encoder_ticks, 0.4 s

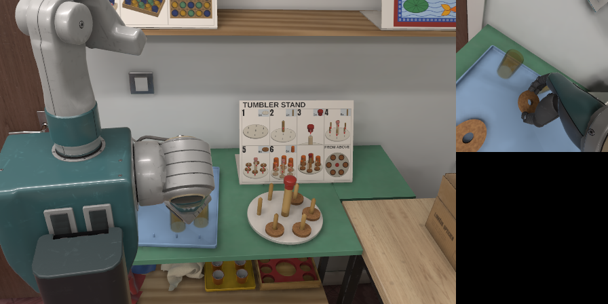R joints 38 7 -42 68 -2 -74 57, 652 -38 969, -2 -1 -100, 94 -33 -1, 49, tips 15 15 124, 24 78 125, 6 79 125, -9 41 57, -21 41 53. Torso joints 918. Base. Camera -535 -111 1867, 81 -18 -56, -19 -98 4
2481,2123,1571,2822,2025,1203,2698,49,15,15,124,24,78,125,6,79,125,-9,41,57,-21,41,53,918,0,0,2048

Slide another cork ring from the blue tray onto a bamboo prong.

2420,2232,1651,2986,2029,1082,2737,34,16,27,122,23,73,125,6,71,123,-10,43,56,-21,42,51,918,0,0,2048
